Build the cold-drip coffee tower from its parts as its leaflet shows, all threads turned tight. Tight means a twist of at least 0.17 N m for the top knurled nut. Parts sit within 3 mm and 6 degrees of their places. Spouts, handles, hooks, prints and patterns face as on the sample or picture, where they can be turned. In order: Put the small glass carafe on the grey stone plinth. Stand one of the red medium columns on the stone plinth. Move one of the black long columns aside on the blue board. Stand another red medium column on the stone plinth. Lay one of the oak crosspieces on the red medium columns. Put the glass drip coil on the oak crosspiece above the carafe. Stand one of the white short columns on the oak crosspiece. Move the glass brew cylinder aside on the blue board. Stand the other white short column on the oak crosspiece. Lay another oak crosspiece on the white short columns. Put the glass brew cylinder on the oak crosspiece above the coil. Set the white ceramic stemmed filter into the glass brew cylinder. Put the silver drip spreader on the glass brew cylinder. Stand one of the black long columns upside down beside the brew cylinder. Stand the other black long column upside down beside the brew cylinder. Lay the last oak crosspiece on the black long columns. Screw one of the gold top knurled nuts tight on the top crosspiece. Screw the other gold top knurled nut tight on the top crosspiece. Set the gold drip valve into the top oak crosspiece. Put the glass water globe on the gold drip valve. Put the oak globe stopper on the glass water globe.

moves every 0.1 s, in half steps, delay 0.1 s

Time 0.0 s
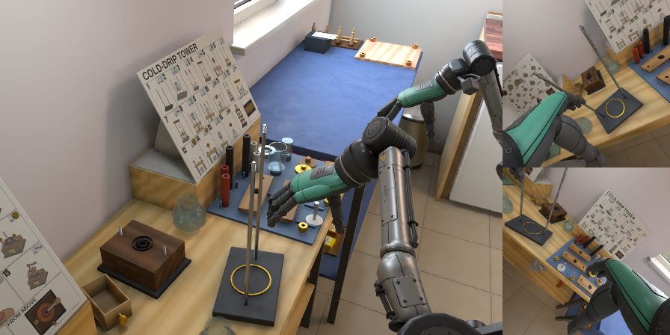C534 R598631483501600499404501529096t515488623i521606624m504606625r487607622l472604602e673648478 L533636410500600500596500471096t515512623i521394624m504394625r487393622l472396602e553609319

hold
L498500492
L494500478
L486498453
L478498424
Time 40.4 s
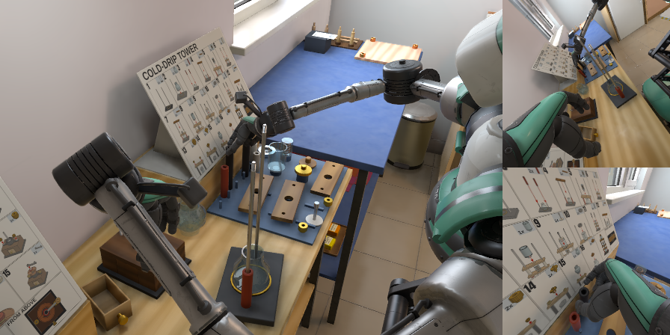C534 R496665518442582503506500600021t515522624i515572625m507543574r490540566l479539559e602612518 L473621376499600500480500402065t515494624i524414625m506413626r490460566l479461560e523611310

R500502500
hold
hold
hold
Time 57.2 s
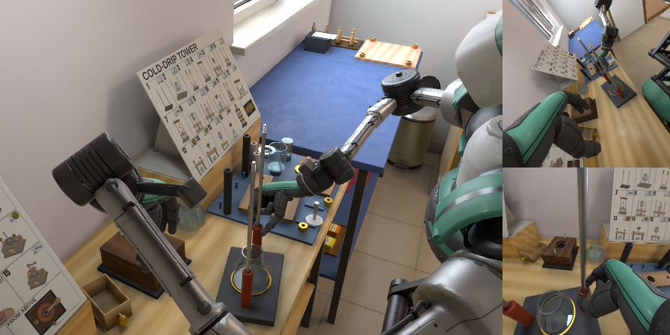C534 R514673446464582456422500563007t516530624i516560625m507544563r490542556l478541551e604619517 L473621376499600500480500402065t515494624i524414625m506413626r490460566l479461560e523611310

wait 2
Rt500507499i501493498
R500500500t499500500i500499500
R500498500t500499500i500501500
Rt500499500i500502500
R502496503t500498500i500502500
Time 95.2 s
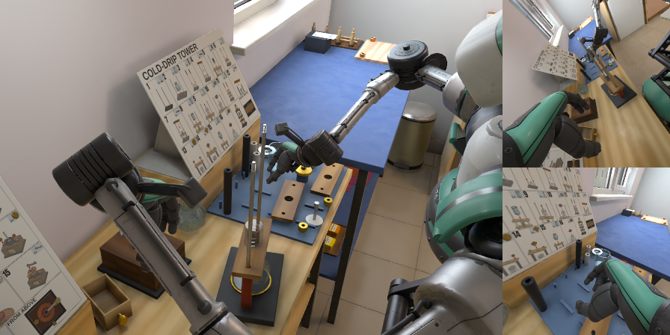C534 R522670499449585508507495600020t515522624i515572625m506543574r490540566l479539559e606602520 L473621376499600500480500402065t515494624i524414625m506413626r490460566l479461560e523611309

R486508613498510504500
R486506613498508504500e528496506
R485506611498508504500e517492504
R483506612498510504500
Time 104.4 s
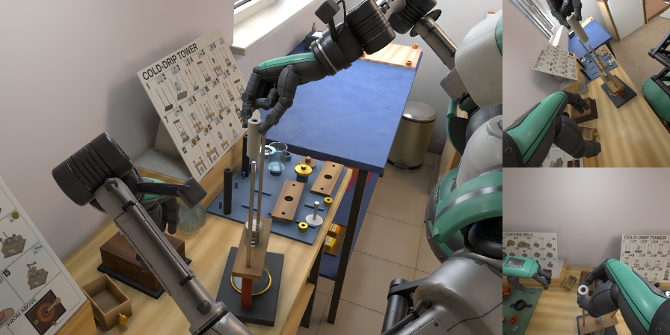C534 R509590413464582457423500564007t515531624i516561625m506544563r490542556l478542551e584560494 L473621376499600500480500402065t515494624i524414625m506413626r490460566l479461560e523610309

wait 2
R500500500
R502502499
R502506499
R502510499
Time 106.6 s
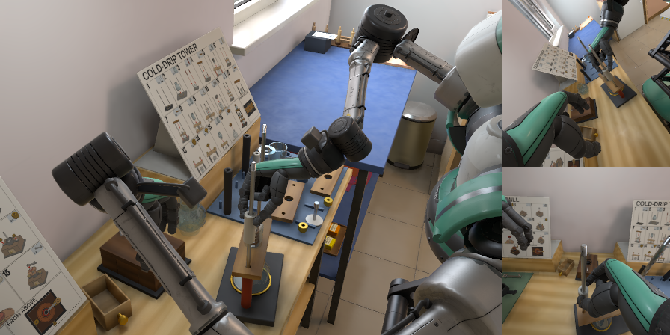C534 R509639413464583457423499564007t515531624i516561625m506544563r490542556l478542551e574576494 L473621376499600500480500402065t515494624i524414625m506413626r490460566l479461560e524610309

R500570500e483536492
R500554500e486532492
R500530500e493512497
R503526501
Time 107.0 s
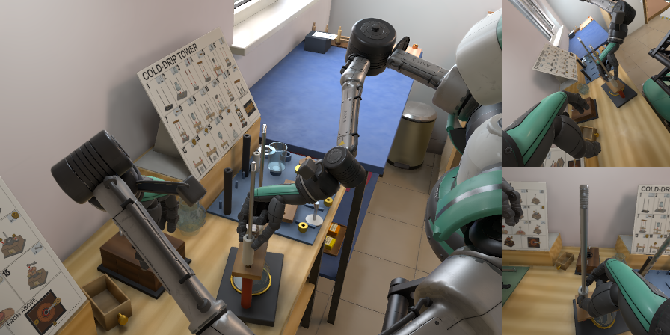C534 R509652413463583457423499564007t515531624i516561625m506544563r490542556l478542551e570583493 L473620376499600500480500402065t515494624i524414625m506413626r490460566l479461560e524610309

hold
R498502501
hold
hold
hold
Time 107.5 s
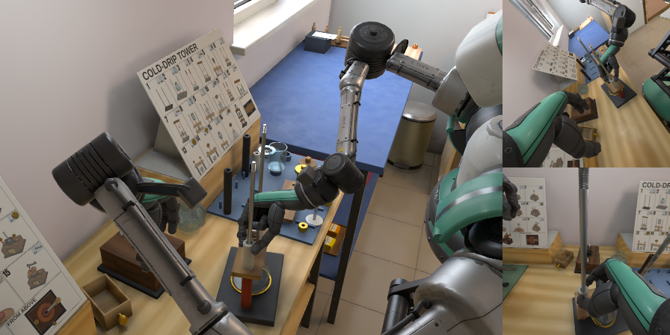C534 R509654413463583457423499564007t516531624i516561625m506544563r490542556l478542551e570585492 L473621376499600500480500402065t515494624i524414625m506413626r490460566l479461560e524610309

hold
R500500500t501507498i501494498r500501500
Rt499500500i500499500r500500499
R500498500t500499500i500501500r500499500
R501496502t500498500i500501500r500499500
R504496502t500498500i500502500
R507496507t500498500i500503500r500501500
R514494515t500493500i500508500m500500502r500499502l500499503
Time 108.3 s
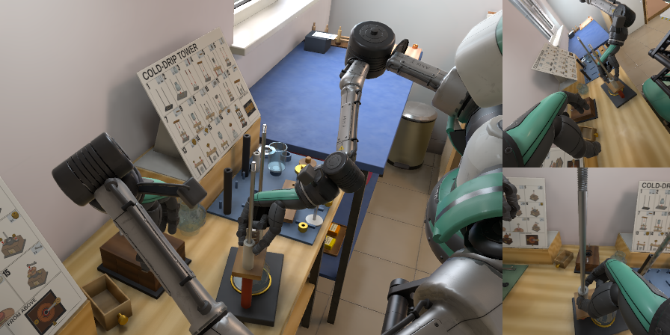C534 R509654413463583457423499564011t516529624i516564626m506545563r490541556l478542551e570585493 L473621376499600500480500402065t515494624i524414625m506413626r490460566l479461560e524610309

R524490523t500494500m500499507r500499506
R538488523i499505500m500498508r500499505l501498506
R547486522m500499507e528486530
R548486517m500500504r500501504l500500503e524484520
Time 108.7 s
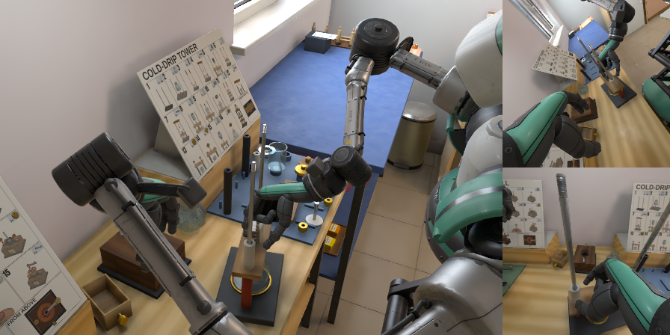C534 R514652417463583457423499564020t516523624i516571626m506543569r490540561l478540555e574584497 L473621376499600500480500402065t515494624i524414625m506413626r490460566l479461560e524610309

R543488513l500500502
R528492506t499500500m500501502r500500502
R515498502r500500502
Rl500500501
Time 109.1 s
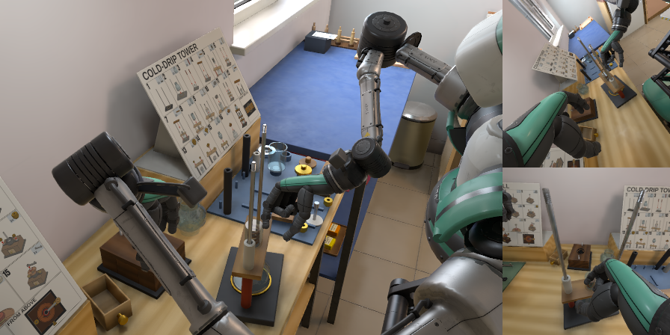C534 R523650420463583457423499564021t515522624i515572626m506543573r490541564l478540559e578581501 L473621376499600500480500402065t515494624i524414625m506413626r490460566l479461560e524610309

Rr500500501
R500500500
hold
hold
Rt500496501i501505501m499500504
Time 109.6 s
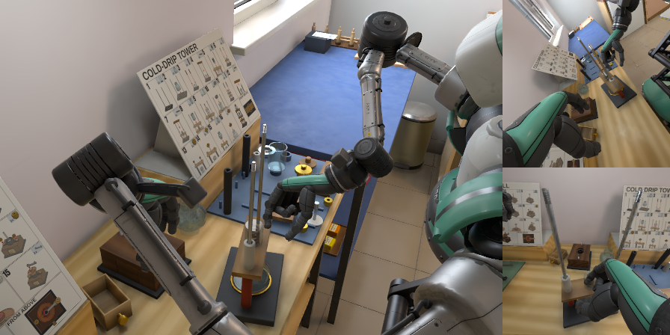C534 R523650420463583457423499564021t515522624i515572626m506544574r490541566l478540560e578581501 L473621376499600500480500402065t515494624i524414625m506413626r490460566l479461560e524610309

Rt500486502i500516502m499504522
Rt500475501i503525500m498526543
Rt501472498i506526498m499552544
Rt501480497i506517497m500555526
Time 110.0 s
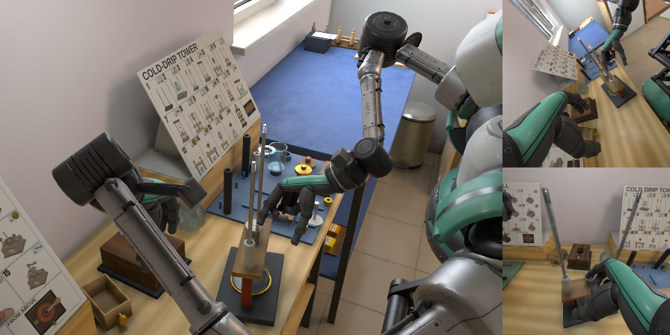C534 R523650420463583457423499564058t515502626i517593627m504557611r490541566l478540560e578581501 L473621376499600500480500402065t515494624i524414625m506413626r490460566l479461560e524610309

Ri506509498m502534505
Rt500496499m502516499
hold
Rt500502501i500497501m501495501
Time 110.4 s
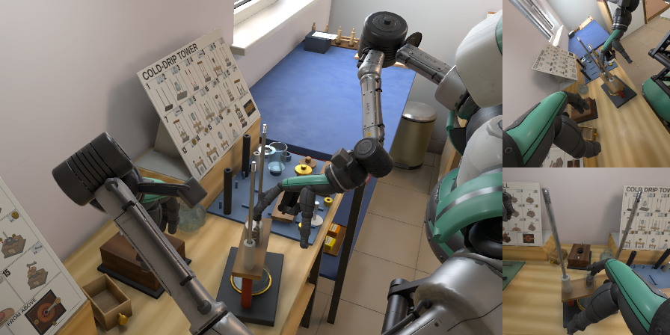C534 R523650420463583457423499564096t515488623i524606624m506604625r490541566l478540560e578581501 L473621376499600500480500402065t515494624i524414625m506413626r490460566l479461560e524610309

R503498501501502497500t500508501i500492501m500488500
R508498502501506494500t500512501i500489501m500488500
R515494505505512490500t500513501i500488500m500496500
R520492509508516486500i500496500m500496500
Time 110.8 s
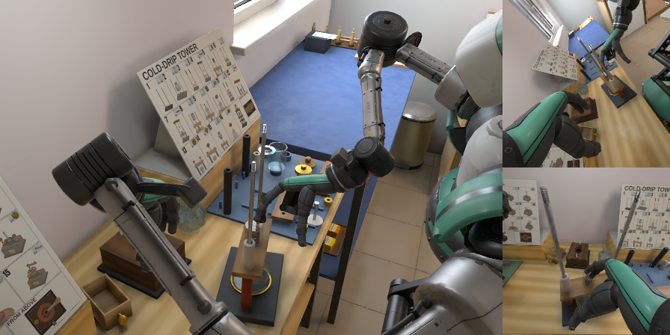C534 R524650420464584459425501566083t515496624i524596626m506593625r490541566l478540560e578581501 L473621376499600500480500402065t515494624i524414625m506413626r490460566l479461560e524610309

R523492518510520482500t500503499m500499500
R525496529511522479500t500495499i500498500m500496500
R524502549512522478500t500497499i500498500m500498500e510486505
R519508568511522479500t500500499i499500500m500499500e524490520
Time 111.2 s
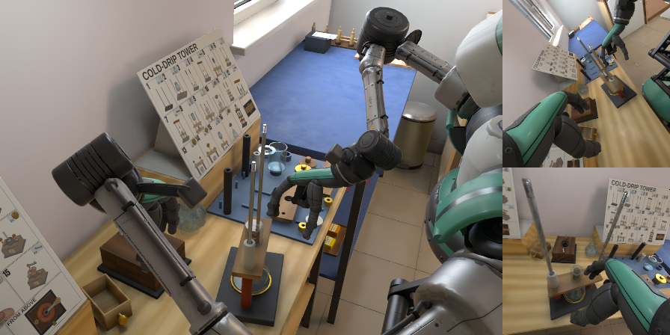C534 R529649426471591470436504576076t515500625i524592625m506591625r490541566l478540560e577578499 L473621376499600500480500402065t515494624i524414625m506413626r490460566l479461560e524610309

R515514588512522481500t500508500i500499500m500498500r500500499l501500499e536494532
R510520600510520482500t500502500m500501500r500499500l501500500e547502541
R509522605510518482500t500504500i500497500m500498500e552504541
R508522606510518482500t500498500i500499500m500501500r500500501
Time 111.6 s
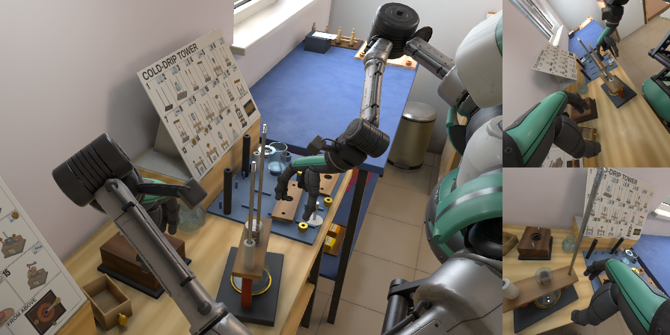C534 R533652444480596480449507586071t515505625i524590625m506590625r490540566l479539559e584577505 L473621376499600500480500402065t515494624i524414625m506413626r490460566l479461560e523611309

R508522606510520482500
R509522608510520482500i500501500
R509522608510520482500e545506526
R507522606510518482500
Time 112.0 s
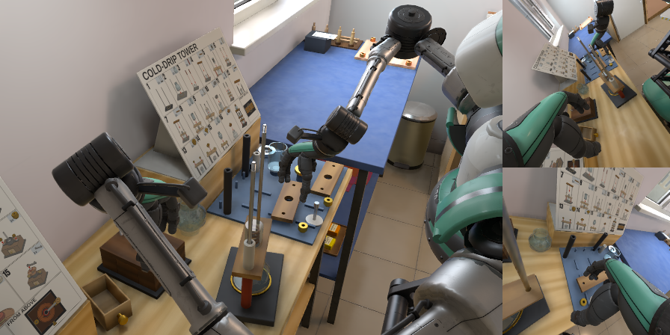C534 R535657467491599489462507592072t515503625i524590625m506590625r490540566l479540559e595580513 L473621376499600500480500402065t515494624i524414625m506413626r490460566l479461560e523611309

R508522606511518484500
R510524607511520484500
R509522608511520484500e524508511
R508522606510518482500e518516510
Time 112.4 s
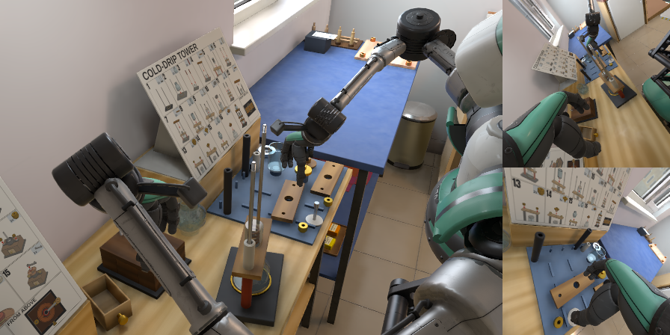C534 R537662489502600496475505597072t515503625i524590625m506590625r490540566l479540560e603582517 L473621376499600500480500402065t515494624i524414625m506413626r490460566l479461560e524610309

R503518607509516485500e516526511
R500518606508516486500
R490510608506510491500
R481508606504506495500e510522505
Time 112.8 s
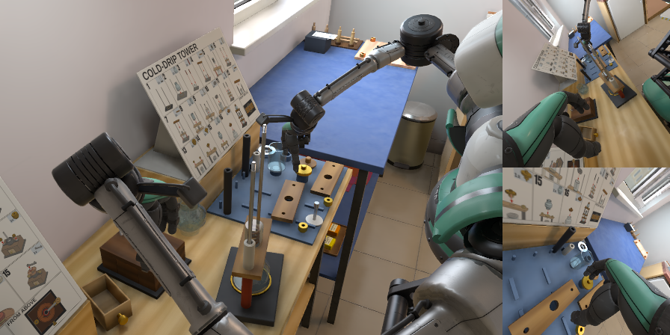C534 R538666511513599500487502599072t515503625i524590625m506590625r490540566l479540560e607586520 L473621376499600500480500402065t515494624i524414625m506413626r490460566l479461560e523611309

R478504604e509524506
R474504599503502501500e501512502
R477508583503500501500e493512500
R478508563e489506497
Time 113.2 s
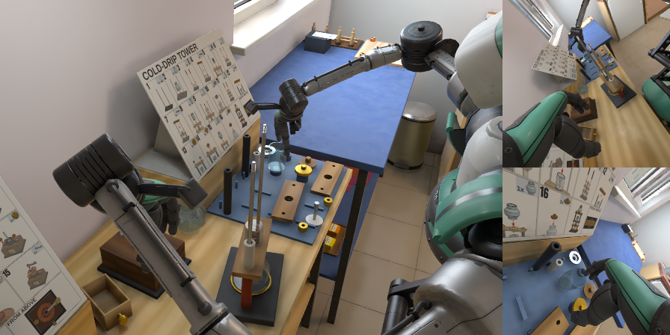C534 R533667532515599501489501599072t515503625i524590625m506590625r490540566l479540560e608590521 L473621376499600500480500402065t515494624i524414625m506413626r490460566l479461560e523611309

R489516540
R492510521
R497510507
hold
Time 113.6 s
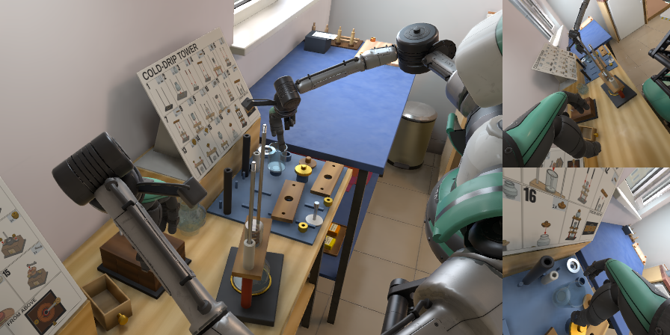C534 R531670540515599501489501599072t515503625i524590625m506590625r490540566l479540560e607592520 L473621376499600500480500402065t515494624i524414625m506413626r490460566l479461560e523610309

hold
R499500498
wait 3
R500502500
R500506500
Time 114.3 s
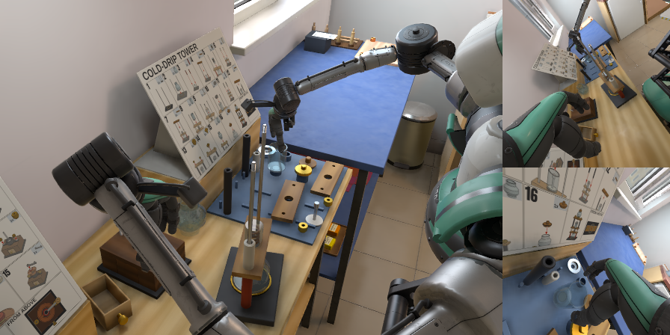C534 R530670540514599501489500599072t515503625i524590625m506590625r490540566l479540560e606592520 L473621376499600500480500402065t515494624i524414625m506413626r490460566l479461560e523610309

R502514499
R501522497
R499526498
R500524500
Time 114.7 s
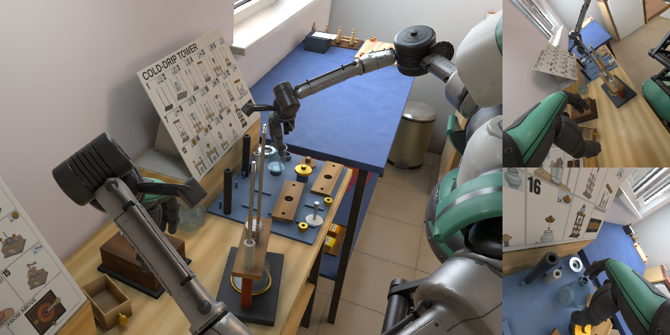C534 R530674540514599501489500599072t515503625i524590625m506590625r490540566l479540560e606593520 L473621376499600500480500402065t515494624i524414625m506413626r490460566l479461560e523610309

R500516500
hold
R500502500
hold
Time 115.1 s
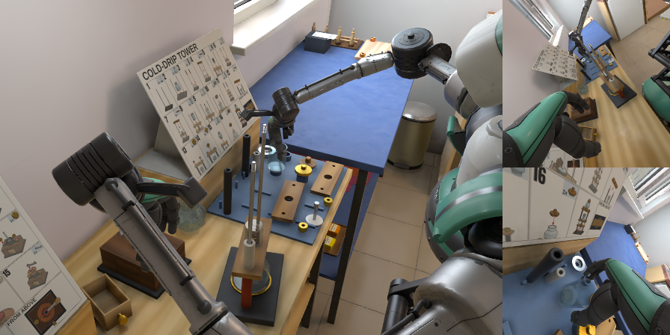C534 R530677540514599501489500599072t515503625i524590625m506590625r490540566l479540560e605594520 L473621376499600500480500402065t515494624i524414625m506413626r490460566l479461560e523610309

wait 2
Rt500504500i500496500m500495500
R500500500
Ri500495500m500495500
R500502500t500503500i500495500m500495500
